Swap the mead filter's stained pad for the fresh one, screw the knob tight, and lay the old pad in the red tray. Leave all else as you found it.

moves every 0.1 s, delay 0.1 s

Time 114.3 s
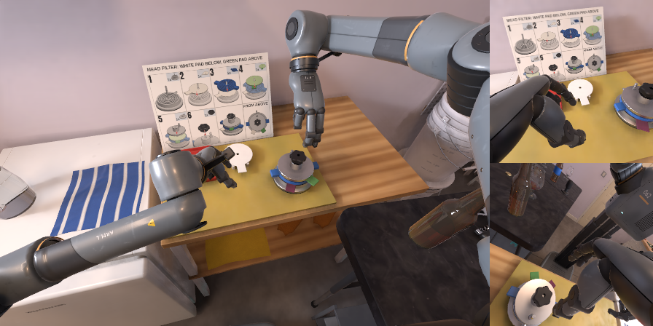C550 R540598361501600500489500401083t517497623i528596625m506597625r487540567e576535313 L489618339550586511535492407038t517491624i527418625m506456574r487460566e397597264 E495550

R500512500501545501500e530504489
R501512499500545500500e532500485
R501513499500545500500
R500512500501545501500
R500512500501545501500
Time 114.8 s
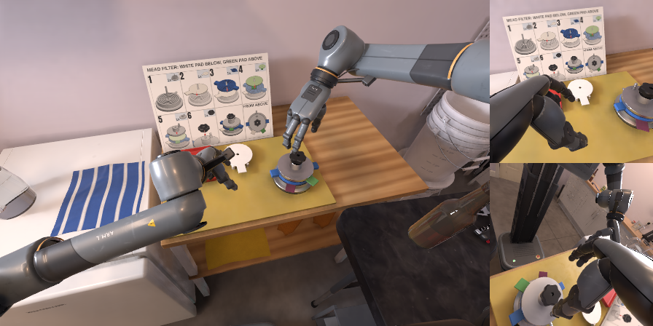C550 R540606361501600499413500451083t517497623i528596625m506597625r487540567e593537304 L489618339550586511535492407042t517494624i527414625m506456575r487460566e397597264 E495550

R500512499501544500500
R500512499501544500500
R500511499502544500500e524490474
R500511499502542500500e518488477
R499508500502533501500
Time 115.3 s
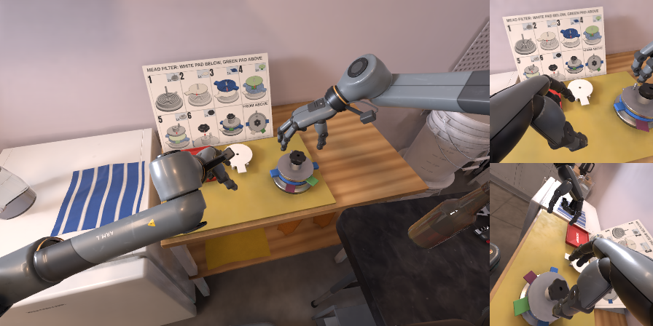C550 R540613361501600499403501523083t517497623i528596625m506597625r487540567e606533292 L489618339550586511535492407042t517494624i527414625m506456575r487460566e397597264 E495550

R499505500501522501500
R499501500501511500500
R499500499501503500500
hold
hold
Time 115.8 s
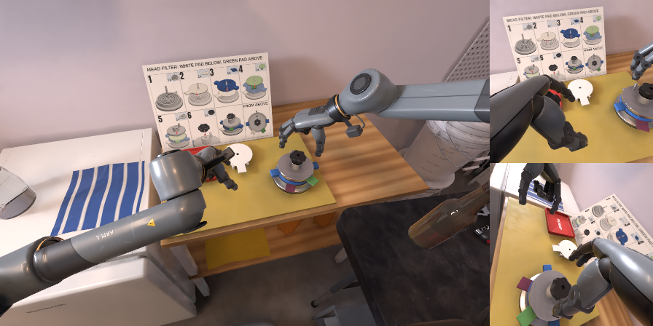C550 R539614361500600500410500543083t517497623i528596625m506597625r487540567e608531289 L489618339550586511535492407042t517494624i527414625m506456575r487460566e397597264 E495550

R502508503t500504500i500498500m500497500
R503516506t500510500i499493500m500492500
R502521506t500513500i499489500m500488500
R501522504t500513500i499490500m500488500
R501518502t500512500i499490500m500488500
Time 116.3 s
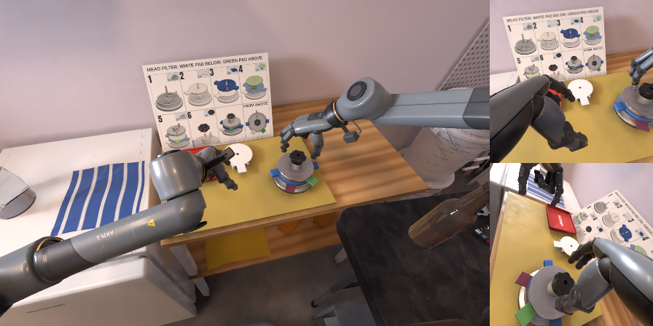C550 R540622363500600500409500542059t517510623i527586625m506585625r487540567e607536292 L489618339550586511535492407042t517494624i527414625m506456575r487460566e397597264 E495550

R500510500t500511500i499490500m500488500
R500504500500500500500t500509500i499489500m500489500
R500501500500497500500t500497500i500495500m500495500
R500500500500487500500t500498500m500499500
R500501500500475500500t500511498i500494499m500494498r500500499
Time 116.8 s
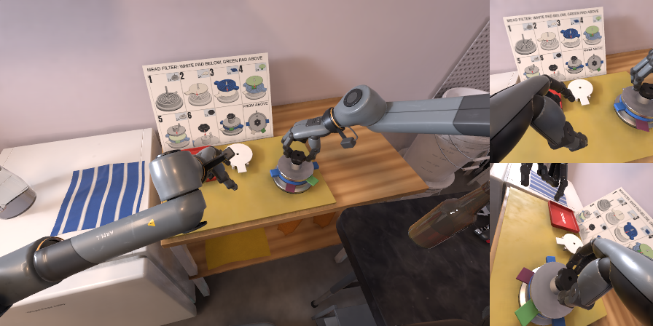C550 R541625363500600500404500529044t517515624i526576625m506575625r487540567e606538293 L489618339550586511535492407042t517494624i527414625m506456575r487460566e397597264 E495550

R501502499500461500500t501524495i499487497m500488496r500500497 L501500500
R501501499500450500500t502532491i499483495m500484494
R500501499500445500500t503530492i499483496r500500497
R500501499500445500500t504531492i498481496m500483495r500500497e459512531
R500501499500445500500t504531491r500500497
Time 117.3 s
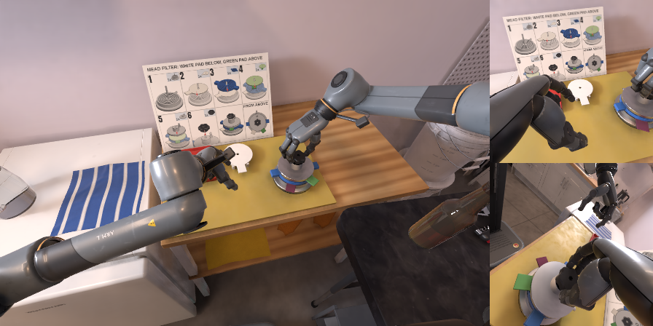C550 R541625363500600501415500448039t516519623i526575624m506574624r487540563e592547306 L489618339550586511535492407042t517494624i527414625m506456575r487460566e397597264 E495550

R501501499500445500500r500500497
R501502499500445499500t504529492i499484496m500485495r500500497
R501502499500444499500t504527494i499485497m500486496
R501502499500444499500t503525494i499486497m500487496r500501498
R501502499500444499500t503524494i499487497m500488496r500501498
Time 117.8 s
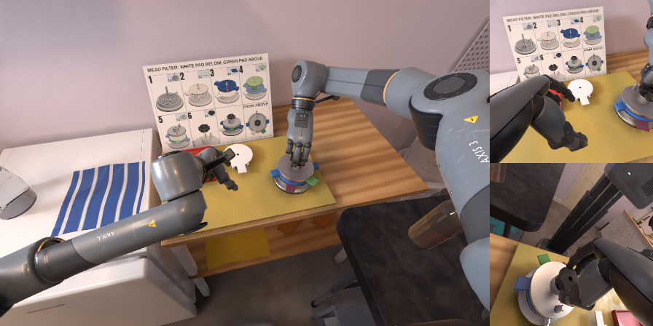C550 R540625364499600500512500401039t517518623i526574625m506573624r487541558e570550316 L489618339550586511535492407042t517494624i527414625m506456575r487460566e397597264 E495550

R502502499501444499500t502522495i499488498m500490497
R502502500501444499500t502521496r500501499e488474501
R501502500500445499500t502522495
R501502500500444500500t502523495r500501499
R501502501500444500500
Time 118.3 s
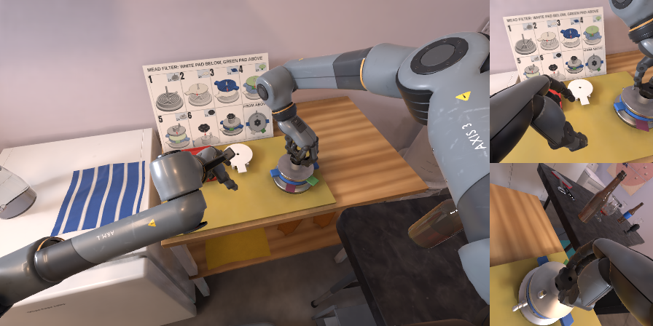C550 R541625363500600500587500451039t517518623i526574625m506573624r487542557e565537316 L489618339551586511535492407042t517494624i527414625m506456575r487460566e397597265 E495550

R501502501501444500500t502525494i499487497m500489496
R501502501501444501500t502526494i499486497
R501501501500445501500m500488497
R500501501500445501500t503527494m500488497e522474485
R500501501501444501500
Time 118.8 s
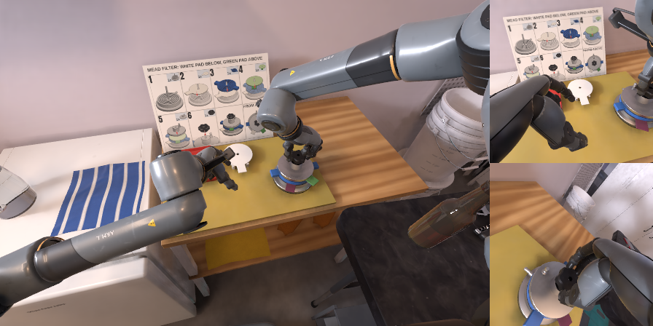C550 R541625364500600500586500551039t517518623i526574625m506572624r486543556e574522310 L489618339551586511535492407042t517494624i527414625m506456575r487460566e397597265 E495550

R500501501501444501500
R500501500500445501500t503525494i499487497m500489497e539494479
R500501500500445501500e543501476
R500501500500447501500e540507476
R500501499500456501500t502524495i499488498m500490497e534513480
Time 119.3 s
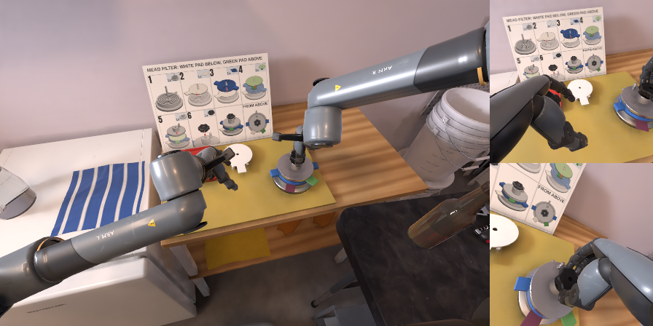C550 R540625363501600500492500600039t517518623i526574625m506572624r486543556e593519299 L489618339550586511535492407042t517494624i527414625m506456575r487460566e397597264 E495550

R500501499500466501500e524513486
R500501500500481501500
hold
hold
hold
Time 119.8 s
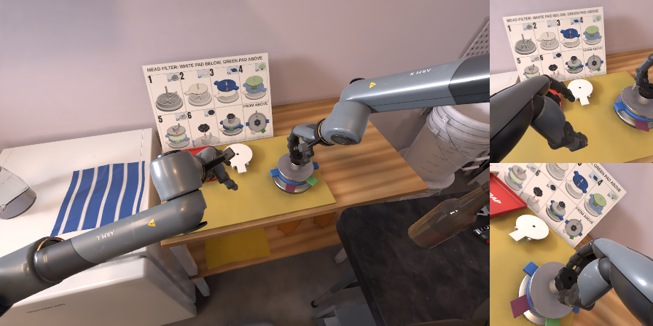C550 R541625364500600500469500595039t517518623i526574625m506572624r486543556e600522295 L489618339550586511535492407042t517494624i527414625m506456575r487460566e397597265 E495550

Rt501517497i499491498m500493498
R500501499500503500500t500506499i500497499m500497499
R499501499499513500500t500499500i500501500m500501500
R499501500499526500500t500499500i500501500m500501500
R499501500500540500500t501498500i500502500m500501500
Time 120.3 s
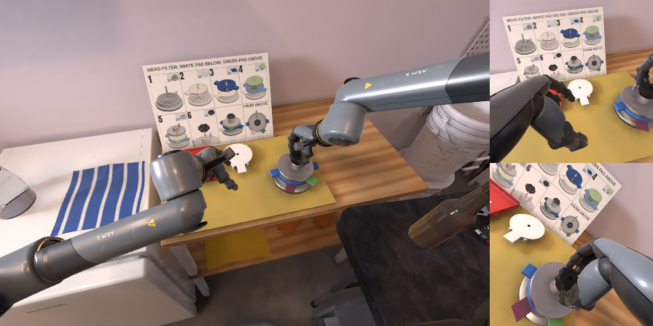C550 R541625363500600499495501600043t516515623i526576625m506575625r486543556e598523296 L489618339550586511535492407042t517494624i527414625m506456575r487460566e397597264 E495550

R499501500500551500500t501498500i500502500m500502500
R499500500500556500500t501495500i500505500m500506500r500499502
R499500500500556499500t500494500i501507500m500509500r500499505e463508526
R499500500500556499500r500499505
R499500500500556499500r500499506
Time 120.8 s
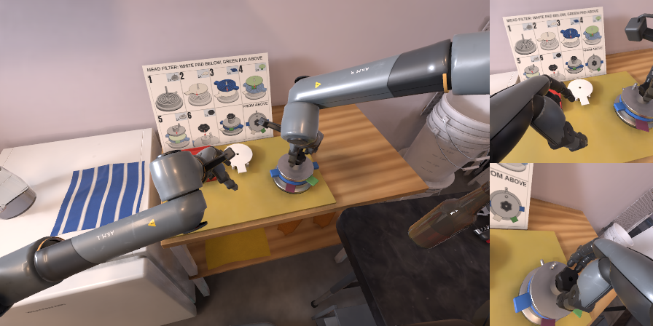C550 R541625364499600500583500556057t517509623i527584625m506584625r487541561e583527308 L489618339550586511535492407042t517494624i527414625m506456575r487460566e397597264 E495550

R499500499499556499500r500499505
R499501499499557499500r500499504
R499501499499556500500r500500503
R500500499499555500500
R500500499499555499500t500501500r500500501
